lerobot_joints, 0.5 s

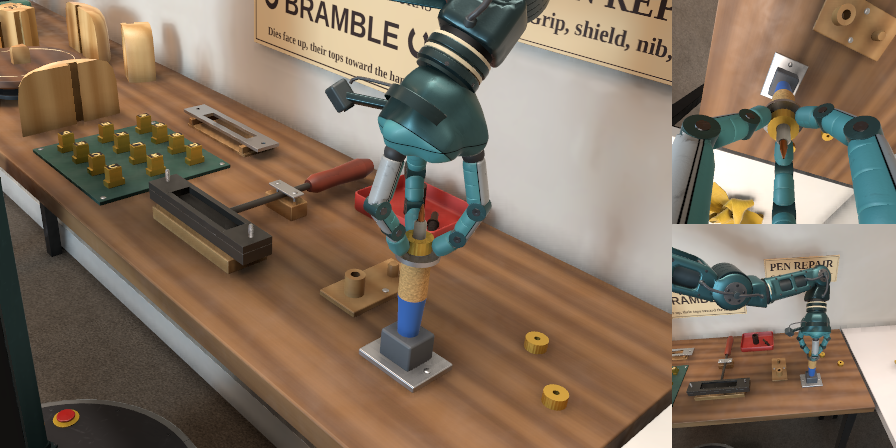R joints 8 49 38 -34 -110 -61, 567 -126 153, -1 1 -100, 67 74 0, 27, tips 0 -22 153, 18 10 152, -19 11 152. Torso joints 771. Base. Camera 622 -767 507, -18 86 -48, 97 23 5
{"j1.pos": 8.0, "j2.pos": 49.4, "j3.pos": 38.4, "j4.pos": -34.0, "j5.pos": -109.8, "j6.pos": -61.3, "grip.pos": 18, "thumb_x.pos": 0.0, "thumb_y.pos": -22.1, "thumb_z.pos": 152.5, "index_x.pos": 18.1, "index_y.pos": 10.5, "index_z.pos": 152.0, "middle_x.pos": -18.9, "middle_y.pos": 10.9, "middle_z.pos": 152.3, "t1.pos": 770.6, "forward.pos": 0.0, "left.pos": 0.0, "turn_left.pos": 0.0}

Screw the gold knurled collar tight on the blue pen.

{"j1.pos": 7.2, "j2.pos": 32.0, "j3.pos": 72.1, "j4.pos": -36.0, "j5.pos": -86.9, "j6.pos": -117.1, "grip.pos": 21, "thumb_x.pos": 0.0, "thumb_y.pos": -24.6, "thumb_z.pos": 152.6, "index_x.pos": 19.6, "index_y.pos": 11.5, "index_z.pos": 152.0, "middle_x.pos": -20.2, "middle_y.pos": 11.8, "middle_z.pos": 152.2, "t1.pos": 770.7, "forward.pos": 0.0, "left.pos": 0.0, "turn_left.pos": 0.0}
